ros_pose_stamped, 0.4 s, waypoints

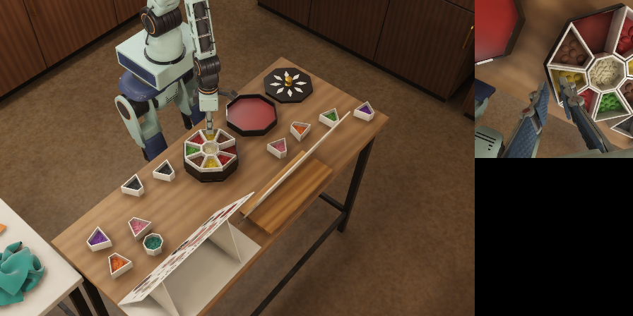R 311 -73 94, -1 0 -100, 71 -70 0, 20. Base. Camera 1196 -950 1479, -41 47 -78, 75 66 1
pose: {position: {x: 0.3114, y: -0.0734, z: 0.0940}, orientation: {x: -0.923, y: -0.386, z: 0.003, w: 0.001}}
gripper: {position: 0.0200}
base: {forward: 0.0000, left: 0.0000, turn_left: 0.000}

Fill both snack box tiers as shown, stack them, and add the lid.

pose: {position: {x: 0.3338, y: -0.0376, z: 0.1207}, orientation: {x: -0.925, y: -0.381, z: 0.004, w: 0.001}}
base: {forward: -0.0006, left: 0.0003, turn_left: 0.000}
